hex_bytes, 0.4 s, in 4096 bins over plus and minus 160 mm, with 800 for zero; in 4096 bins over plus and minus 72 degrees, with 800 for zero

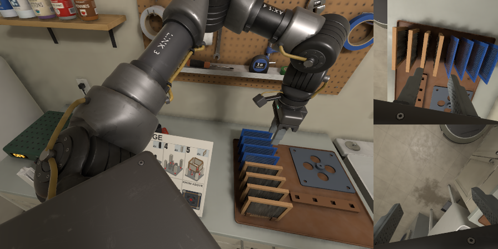R 466 348 -227, 0 100 0, -59 0 81, 110. L 274 396 372, 0 100 0, 23 0 97, 41. Base. Head 54 43. Camera 1586, 0 69 73, 100 0 0

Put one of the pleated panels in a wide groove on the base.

80080080080080080000088582898F7FE8007DAA1B800800800800800
